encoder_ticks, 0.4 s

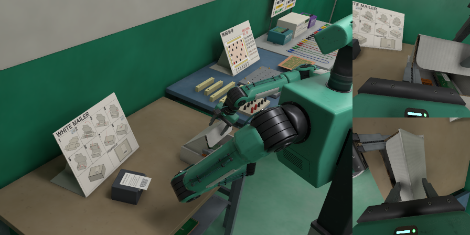R joints 74 23 -96 103 54 -74 -24, 569 -9 171, 32 11 -94, 89 32 34, 60. L joints 32 23 -90 102 -48 -102 101, 512 93 110, 93 33 -14, 33 -94 1, 2. Torso joints 774. Base. Camera -537 1095 1152, 67 -52 -52, -57 -82 9
2886,2314,960,3225,2663,1210,1778,60,2410,2305,1023,3209,1504,885,3202,2,774,0,0,2048

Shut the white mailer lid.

2882,2312,946,3215,2636,1235,1789,35,2410,2305,1024,3211,1504,884,3202,0,774,0,0,2048
